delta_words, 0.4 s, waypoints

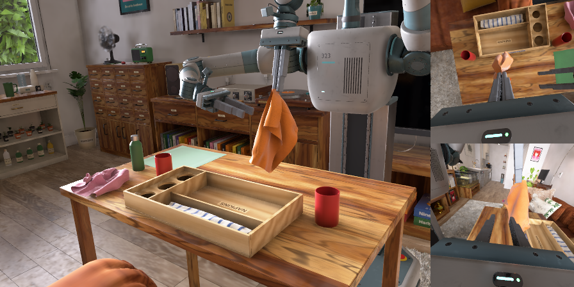R 86 241 1175, 74 26 -62, -64 0 -76, 41. L 173 149 1046, -16 97 -20, -77 0 64, 2. Base. Camera 460, -2 28 96, 100 6 0

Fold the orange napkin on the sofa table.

R right 9 up 3 near 8 tipnear 1 tipright 1 close 7 L up 1 near 1 tipaway 4 tipright 3 close 2 B500500500
